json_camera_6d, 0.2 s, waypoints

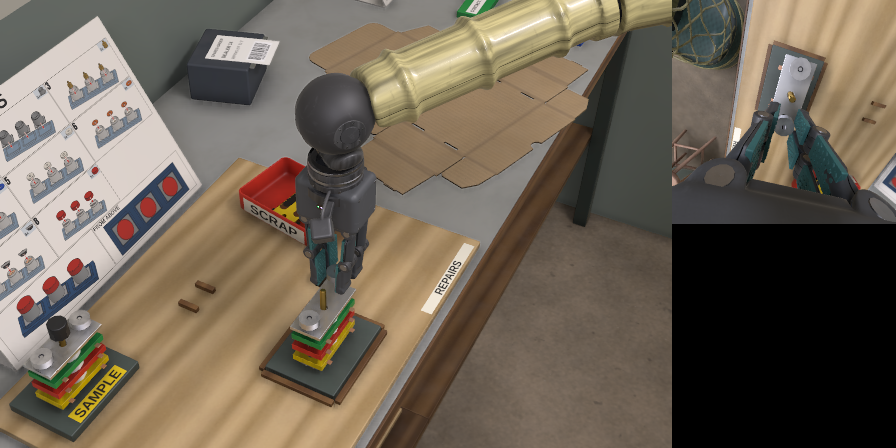R 1 52 1177, 1 74 68, -87 -32 36, 22. Camera 1774, -1 -74 -68
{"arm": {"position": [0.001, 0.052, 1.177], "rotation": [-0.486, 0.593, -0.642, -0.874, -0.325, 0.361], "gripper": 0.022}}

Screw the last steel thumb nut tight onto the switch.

{"arm": {"position": [0.001, 0.055, 1.180], "rotation": [-0.486, 0.593, -0.642, -0.874, -0.325, 0.361], "gripper": 0.011}}
